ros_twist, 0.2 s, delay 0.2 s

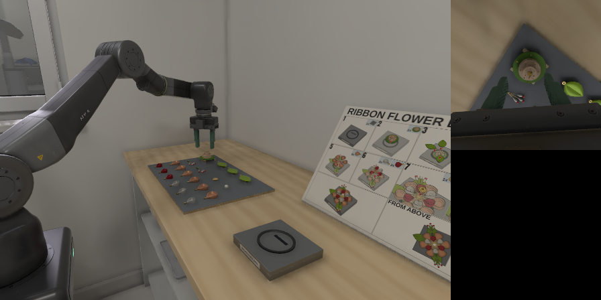R 669 382 74, 0 0 -100, 64 -77 0, 58. Base. Camera 247 -601 346, 45 85 -27, 88 -47 -1

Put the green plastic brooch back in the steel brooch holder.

twist: {linear: {x: 0.001, y: -0.001, z: -0.064}, angular: {x: 0.00, y: 0.00, z: -0.01}}
gripper: {position: 0.058}
cmd_vel: {linear: {x: 0.000, y: 0.000}, angular: {z: 0.00}}
